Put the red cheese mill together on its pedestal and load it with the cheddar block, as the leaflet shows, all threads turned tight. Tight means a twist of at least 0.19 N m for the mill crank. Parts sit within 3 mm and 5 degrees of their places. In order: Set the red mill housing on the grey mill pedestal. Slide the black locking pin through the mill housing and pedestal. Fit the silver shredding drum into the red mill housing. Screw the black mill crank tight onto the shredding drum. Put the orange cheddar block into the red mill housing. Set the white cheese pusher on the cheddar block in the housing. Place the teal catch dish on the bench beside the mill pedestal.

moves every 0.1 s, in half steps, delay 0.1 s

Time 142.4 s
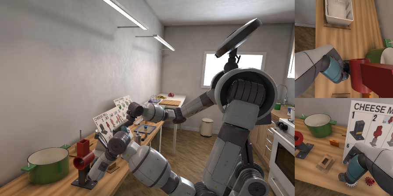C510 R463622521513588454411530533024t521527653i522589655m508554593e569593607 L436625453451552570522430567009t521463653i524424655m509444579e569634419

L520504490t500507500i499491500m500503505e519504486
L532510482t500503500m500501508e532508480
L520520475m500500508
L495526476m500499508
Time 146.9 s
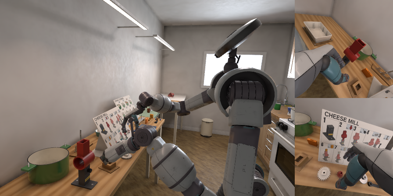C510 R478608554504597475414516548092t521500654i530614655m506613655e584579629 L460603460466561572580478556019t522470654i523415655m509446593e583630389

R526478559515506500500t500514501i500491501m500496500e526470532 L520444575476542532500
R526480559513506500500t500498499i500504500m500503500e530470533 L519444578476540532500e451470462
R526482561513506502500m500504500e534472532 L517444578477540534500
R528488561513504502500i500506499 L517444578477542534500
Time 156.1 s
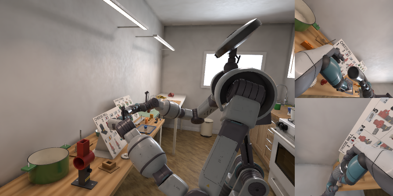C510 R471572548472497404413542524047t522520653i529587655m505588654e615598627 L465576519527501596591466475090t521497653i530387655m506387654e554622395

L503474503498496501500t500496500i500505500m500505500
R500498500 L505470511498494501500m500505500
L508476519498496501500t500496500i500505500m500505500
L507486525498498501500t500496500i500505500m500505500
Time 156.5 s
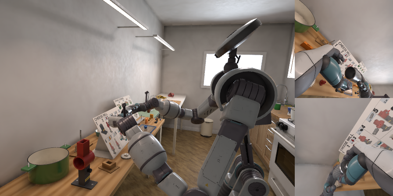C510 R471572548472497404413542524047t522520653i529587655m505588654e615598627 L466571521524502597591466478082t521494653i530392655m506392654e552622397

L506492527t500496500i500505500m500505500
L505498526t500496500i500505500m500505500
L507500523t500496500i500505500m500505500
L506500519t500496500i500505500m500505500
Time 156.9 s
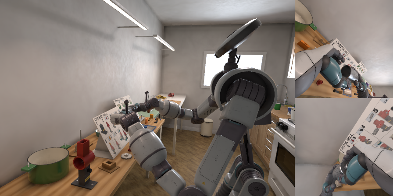C510 R471572548472497404413542524047t522520653i529587655m505588654e615598627 L467570526523502597592466479072t521490653i530397655m506398655e551622400

L504500513t500496500i500505500m500505500
L502500508t500496500i500505500m500505500
Lt500496500i500505500m500505500
Lt500496500i500505500m500505500
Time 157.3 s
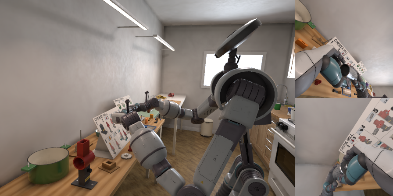C510 R471572548472497404413542524047t522520653i529587655m505588654e614597627 L468570529523502597592466479061t521485653i530404655m506404655e550623403

Lt500496500i500505500m500505500
Lt500495500i500501500m500505500
Lt500495500m500501500
Lt500495499i500504499m500502499
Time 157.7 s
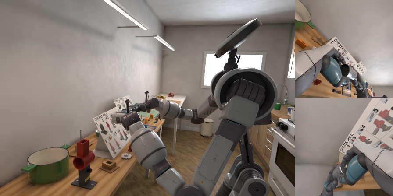C510 R471572548472497404413542524047t522520653i529587655m505588654e615597627 L468570529523502597592466479051t522480654i530407655m506409655e550623403

Lt501484498i500513498m500506498
Lt502474495i500520496m500510497
Rt502532493i500479494m501489497 Lt502470493i500521495m500511497
Rt501524496i500484496m501492498 Lt502469493i499522495m501512497
Rt500508499i500495499m500497499
R501500502t501500500i499500500m499500500 Lt503469493
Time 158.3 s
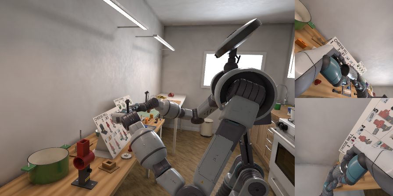C510 R471572548472497404413542524049t521519653i530588655m505588655e614597627 L468570529523502597592466479047t521478653i530410655m506411654e550623403

Rt501500500i499501500m500501500
R501500502t501500500i500501500
Rt501500500i500501500m500501500
R501500504t500498500i500503500m500503500 L499500498
R505500517t500495500i500508500m500509500 L499500496
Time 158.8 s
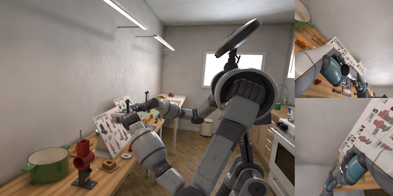C510 R471572548472497404413542524052t522517653i529590655m505590655e615597627 L468570529523502597592466479047t521478653i530411655m506411654e550623403

R510502535t500493500i500511500m501512499 L498500492
R516502554504498501500t500497500i500508500m500508500 L499498490
R520502569513494502500t500501500m500503500 L499498488
R527506586530488504500t500503500 L497498488
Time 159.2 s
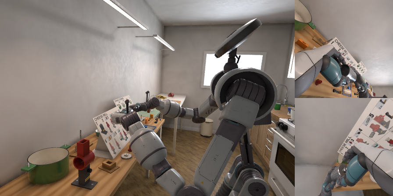C510 R473573557473499404412541525069t522512653i529600655m506602655e620594631 L467570527523502597592466479047t521478653i530411655m506411654e551623401

R532516597547482505500m500499500 L496500487
R535522598554480505500 L496500487
R536532594556478507500 L496500487
R538540589556478507500 L497500488
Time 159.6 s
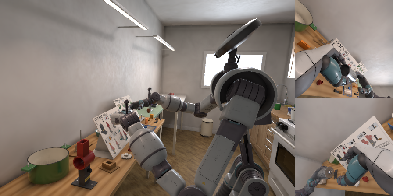C510 R481578577484530406408530525066t522515653i529601655m506601655e625581640 L467570524523503597592466479047t521478653i530411655m506411654e551622399

R540542586556478507500e524442533 L497500490
R539546584558480506500
R540550580558480506500
R541556576556478505500
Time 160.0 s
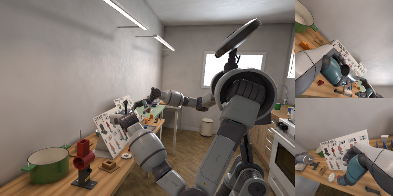C510 R490589596495566425403515520066t522515653i529601655m506601655e632570646 L466570523523503597592466479047t521478653i530411655m506411654e551622398

R540560574556478505500
R539566568556480505500 L500498500
R537570562556480507500
R535576554556478507500
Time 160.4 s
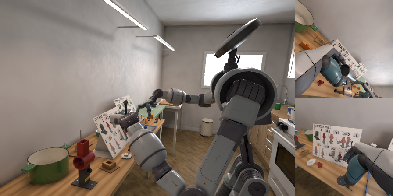C510 R498601611501588452401506510066t522515653i529601655m506601655e636564649 L466570523523503597592466479047t521478653i530411655m506411654e551622398

R529584544556480505500 Lt504468493
R518580526547484505500
R509568510537486504500
R505540503522492504500
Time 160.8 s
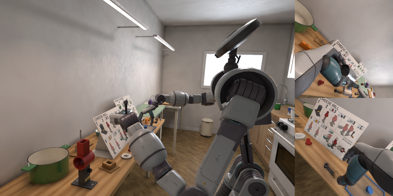C510 R504621623501600493400501495066t522515653i529601655m506601655e642563649 L466570523523503597592466479047t521478653i530411655m506411654e551622398

R502516499511496501500
R500504500
R499502498500500500500
hold
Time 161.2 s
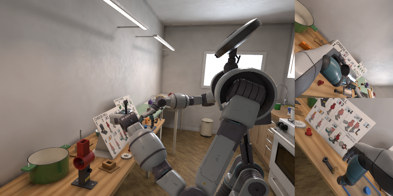C510 R505625623500600500400500492066t522515653i529601655m506601655e642563649 L466570523523503597592466479047t522478653i530411655m506411654e551622398

hold
R499506488500496500500t500502500i500498500m500498500
R500514477500492500500t500505500i500495500m500495500
R499524475500492500500m500494500
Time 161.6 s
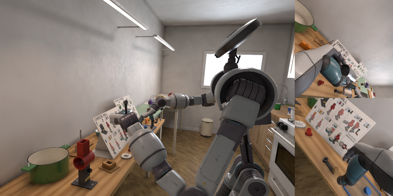C510 R504625622500600500400500491065t522515653i529600655m506600655e642564649 L466570523523503597592466479047t522478653i530411655m506411654e551622398

R499530484500494500500t500504500i500495500m500494500
R500532492t500504500i500494500m500494500
R499530498500498500500t499504500i500494500m500494500
R499528498t499504500i500494500m500494500
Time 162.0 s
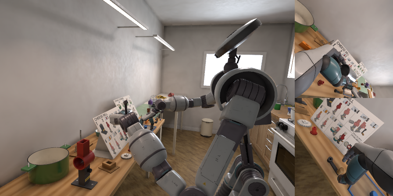C510 R504632619500600500401500487051t522521653i529592655m506592655e641568647 L466570523523503597592466479047t522478653i530411655m506411654e551622398

R500524500t500504500i501494500m500494500
R500520500t500505500i501493500m500494500
R500516500t500505500i500493500m500494500
Rt500505500i500493500m500494500
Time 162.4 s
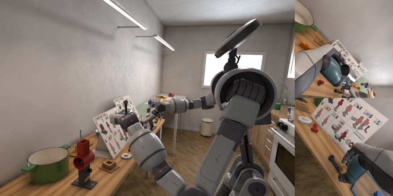C510 R504636619500600500401500486039t521525653i530585655m506585655e640569646 L466570523523503597592466479047t522478653i530411655m506411654e551622398

Rt500505500i500493500m500494500
R500500500t500505500i500493500m500494500
Rt500506500i500493500m500494500
Rt500506500i500493500m500494500
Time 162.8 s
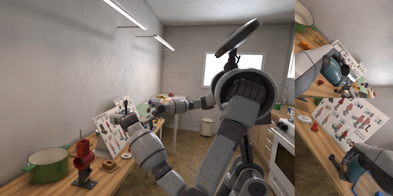C510 R504637618500600500401500486023t522532654i530575655m506576655e640570646 L466570523523503597592466479047t522478653i530411655m506411654e551622398

Rt500506500i500493500m500494500
Rt500503499m500494499
Rt500501500i500498499m500494500
Rt500508498i500493498m500498499
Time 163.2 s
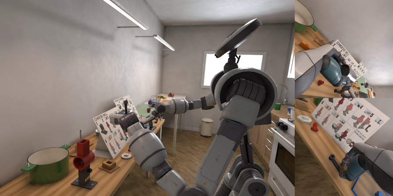C510 R504637618500600500401500486014t521535654i530570656m506569655e640570646 L466570523523503597592466479047t522478653i530411655m506411654e551622398

Rt501520495i499487495m501496497
R500496500t502526492i499483494m501495496
R500488500i499484494m501494497
R500470500t503523493m500493497
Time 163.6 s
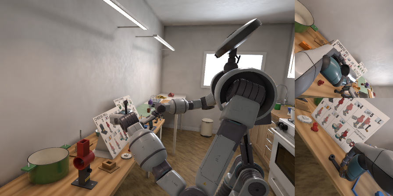C510 R504637618500600500401500486011t521537653i530569655m506569654e640570646 L466570523523503597592466479047t522478653i530411655m506411654e551622398

R502456499
R502452499t503523493i499483493
R500458500
R498474501t503524492m501492496
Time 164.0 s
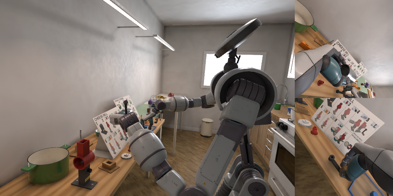C510 R504629618500600500401500486011t521538653i531569655m505569654e641567648 L466570523523502597592466479047t522478653i530411655m506411654e551622398

Rt504525492i498483493
hold
Rt504526492i498482493
R499494498498502499500t504527491 L503496495
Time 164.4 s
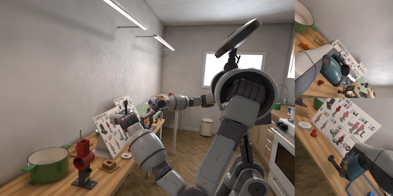C510 R504626618500600500401500486011t521538653i531568655m506569654e641565648 L466570523523503597592466479047t522478653i530411655m506411654e551622398

R496468493491508496500i498481492m500491496 L514482475499500498500
R490440480481514491500t504528491 L522470448499500496500
R477424450473520487500t505529490i497480491e456506498 L522464412501500496500e521482436
R464426419466526483500t505531489i497479491m501491496e432526489 L516470385500502494500e530476416
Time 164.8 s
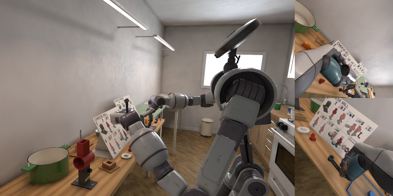C510 R503618615504599490400503494010t521538653i532568655m505569654e636565648 L469565515523503597591464480047t522478653i530411655m506411654e553619389

R455440396463528482500e419544478 L502482372500502494500
R451456389463528481500e414550471 L487492370498502494500
R451472387463528481500 L477506371498502494500
R450478385463530481500 L471512373500502494500
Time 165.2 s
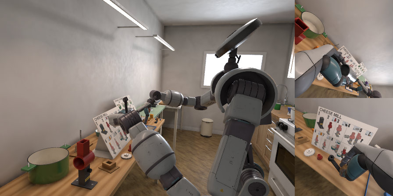C510 R495607595511593466402515509009t521539653i533567655m505569654e623573644 L470563492523503597590461480047t522479653i530411655m506411654e559614375

R451486383463530482500 L464520377500502494500e528478452
R451492383464528483500 L458526379498502494500e519482465
R451498383464528483500 L451534383498502494500
R453502382464528483500t506530489i496479490m501490495 L446536387500502494500
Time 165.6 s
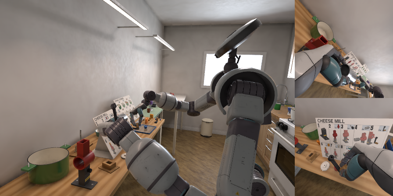C510 R483602566512576437410535525009t521539653i533567655m505569655e602587631 L461568462525503597587456479047t522478653i530411655m506411654e566608362

R453508380464528483500 L443544391500502494500
R455512380464530483500 L443548396498502494500
R455514380463530482500 L438552401498500494500
R457516379462530484500 L435556406498500494500
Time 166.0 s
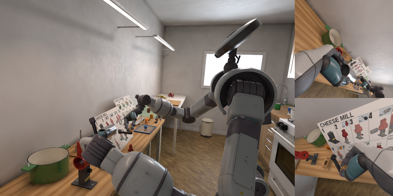C510 R473603539505555417422554531009t523539653i529570656m504568654e591600616 L449577439526502596585452478047t522478653i530411655m506411654e563604360

R455520380462530484500e467558416 L431560412498500494500
R457524379464528483500e472556410 L426564417498500494500
R457528381464528483500e477558400 L422570427496500495500
R458530379464530483500t503529489i500477490m502492496e485560392 L421576437496500493500
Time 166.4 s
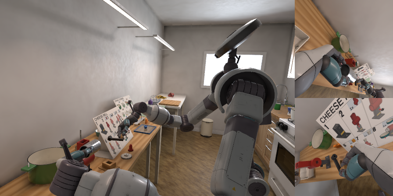C510 R462607513492531405437572528009t523539653i529570656m504567654e584612596 L433591421527502596583448477047t522478653i530411655m506411654e552600362

R460534378463530482500e492560386 L418584455496500493500
R463530380464530483500e497554382 L420584475496500495500
R468526397469526486500e498538407 L440572509496500495500
R477518421476520490500t501529489e494514450 L464550535
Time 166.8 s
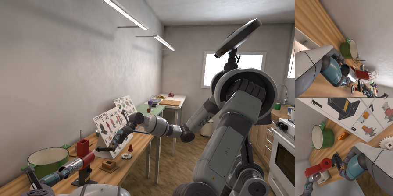C510 R453613486474507404452586519010t523539653i526570656m505568654e582622573 L416608412528502596580444477047t522478653i530411655m506411654e535595371

R489508455486512494500e491498490 L485526536
R497502484495506497500e495492510 L498506521498498499500
Re497494511
R501500502t499523492i503480492m501494497
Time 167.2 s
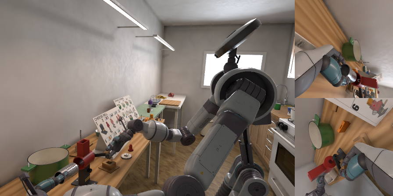C510 R450614478467500405457589514010t523539653i526570656m505568654e580622572 L413613418528502596579443478047t522478653i530411655m506411654e533595374

R500502500500500500500t498521494i503482493m501495498
R500502500i501481493
L501498504
R502494499 L509500516506498498500
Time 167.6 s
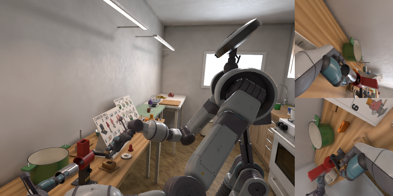C510 R450614478467500406457589514010t521538654i531568655m505569655e580622572 L413613418528503596579443479047t522478653i530411655m506411654e533596374

R501486498500502500500 L514502527510494497500
R501484496 L513504530508494498500
R499486498 L510500526
R499490498t502523492i499484493m501492496 L507498525
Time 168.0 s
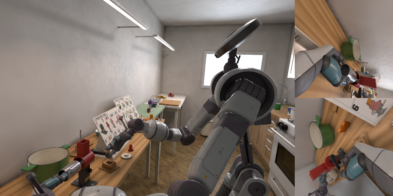C510 R450612477466500406458589515010t520538654i530568655m505569655e579622572 L416613423525498597579443479047t522478653i530411655m506411654e538601375

R500498500 L508500527502500499500
L510500533
L512500540
L514500548
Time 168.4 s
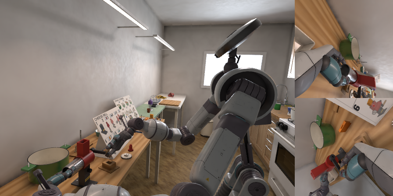C510 R450611477466500406458589515010t521538653i531568655m505569655e579622572 L417613428525498597579443478047t522479653i530411655m506411654e540603376

L515500552
L514500548
L511500538
L508502529t503468492m501510498
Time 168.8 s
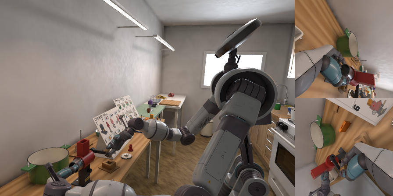C510 R450611477466500406458589515010t521538653i531568655m505569655e579622572 L421613440525498597579443478047t522479653i530411655m506411654e544607378

L506502521
L504502513
hold
hold
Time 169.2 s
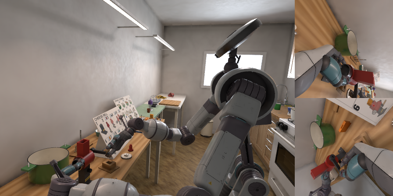C510 R450611477466500406458589515010t521538653i531568655m505569655e579622571 L421613443525497597579443478047t523479653i530411655m506412654e544608379

Rt503523492i498483493
hold
hold
R501506502500498500500
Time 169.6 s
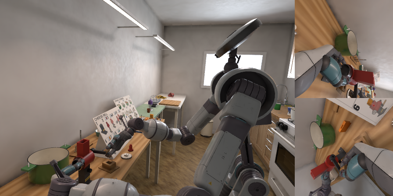C510 R450611477466500406458589515010t521538653i530568655m505569654e579622572 L421613443525497597579443478047t523479653i530411655m506412654e544608379

R499514504500494500500t503524492
R500518506498492501500t503525492i499482493m502492496
R500516506498492501500m502491496
Rt503526492i498481492 Lt501468492
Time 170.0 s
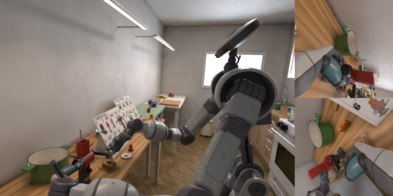C510 R451614478471499404457589512010t521538653i532568655m506569655e579621573 L421613443525497597579443478047t523479653i530411655m506412654e544608379

R501502502
hold
Rt503527491
hold
Rt503528490i499480491
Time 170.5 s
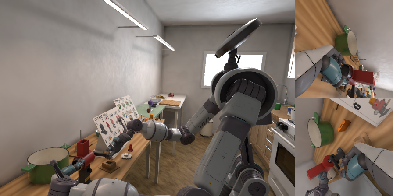C510 R451615478471499404457589512010t521538653i530568655m506569655e579621573 L421613443525497597579443478047t523479653i530411655m506412654e544608379

Rt503529490m500490495
Ri498480491
R499500498t504530489i496480491
R500498492502502499500m501489495 L501502504
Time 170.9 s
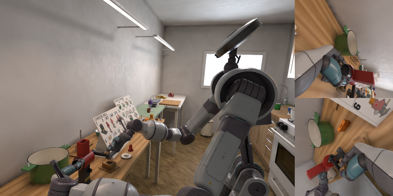C510 R451615478471499404457589512009t521538653i532567655m505569654e579621573 L421613443525497597579443478047t523479653i530411655m506412654e544608379

R500496485504504501500e493498496 L501502502
R499496484504504501500e488492503
R499500488e489488512 Lt500468492
R497500490e487488514
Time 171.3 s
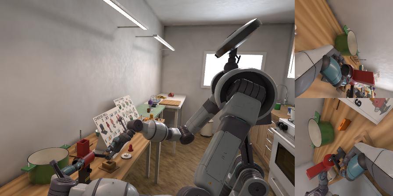C510 R451614475469501405457589515010t521538653i529568655m505569654e578621573 L421613443525497597579443478047t523479653i530411655m506412655e544608379

R498502492e487488514
R498500492e492492509
R498498492
R498496492
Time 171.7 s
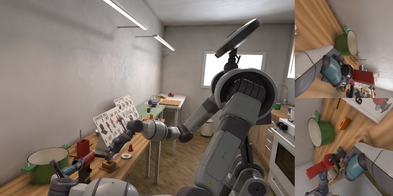C510 R450614474468501405457589515010t521538653i529568655m505569655e576618575 L421613443525497597579443478047t521479653i530411655m506412655e544608379

R496496493
R495498491
R493502492499498498500
R491498492501494496500
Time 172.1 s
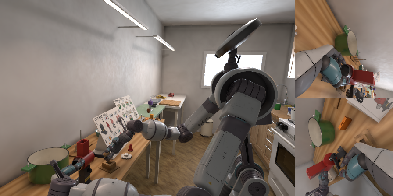C510 R450614473468501405458589515010t521538653i529567655m505568655e575618574 L421613442524497597579443479047t521479653i530411655m506412655e544608379

R490492495502492491500
R489488497496490485500i500481492
R493488496487490477500
R494484495481498472500
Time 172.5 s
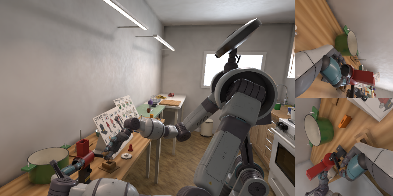C510 R449613472473502404465593512010t521537653i529567655m505569655e572616575 L421613442524498597579443479047t521479653i530411655m506411655e544608379

R496482493482506468500
R493478490489508462500
R489472491494506458500
R486470494498500457500
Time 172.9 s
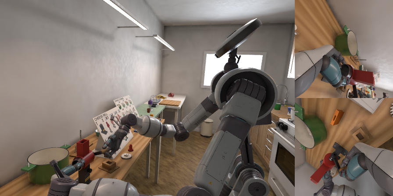C510 R447608472467500406494600502010t521537653i529567655m505569655e565613571 L421613442524498597579443479047t521479653i530411655m506411655e544608379

R484474501496492457500e436452489 Lt503468492
R481476508489492462500
R484484511484496467500
R494492514488498481500
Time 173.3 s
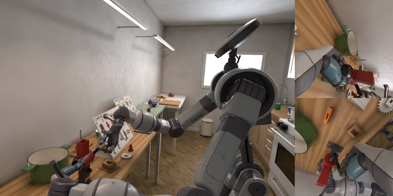C510 R445604473469504405519598498010t521537653i529567655m505569655e557606569 L421613442524498597579443479047t522479653i530411655m506412655e544608379

R501496516
R502498514498498499500
hold
R500500500500498500500
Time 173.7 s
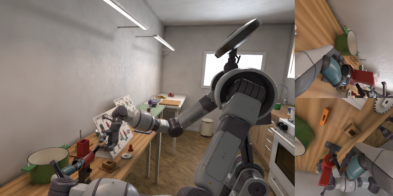C510 R445603476470502405525597494010t521538653i529567655m505569655e556606569 L421613443525497597579443478047t522479653i530411655m506412655e544608379

hold
hold
R502500506
R502500508
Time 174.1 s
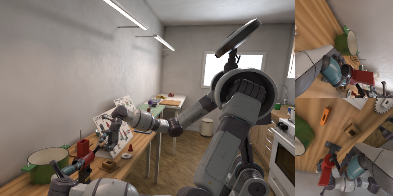C510 R445603476471502404525597494010t521538653i529567655m505569655e556605570 L421613443525497597579443478047t522479653i530411655m506412655e544608379

Rt503531489i500481492m502489494
R501500502
hold
hold
